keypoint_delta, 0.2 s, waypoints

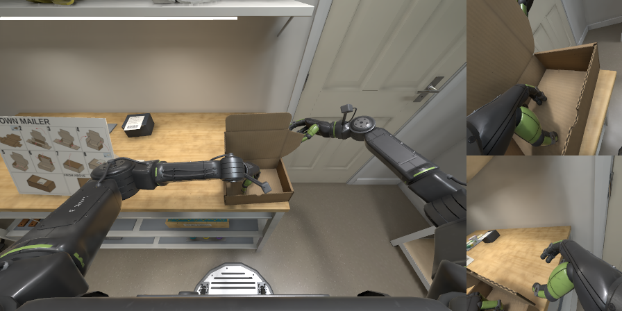R 238 420 484, -81 57 -12, -13 2 99, 51, tips 15 14 124, 24 80 125, 6 80 125, -10 40 67, -21 39 60. L 65 544 333, -1 100 -2, -57 -2 -82, 67, tips 15 -6 125, 24 -88 126, 6 -87 125, -10 -40 66, -21 -39 60. Base. Head 0 48. Camera 1422, 0 74 67, 100 0 0

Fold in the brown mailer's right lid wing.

R498500500500501505501501496t500499500i500500500m500500500r500500500l500500500 L499502500497498495502500503t500500500i500500500m500498501r500500500l501500499 B500500500
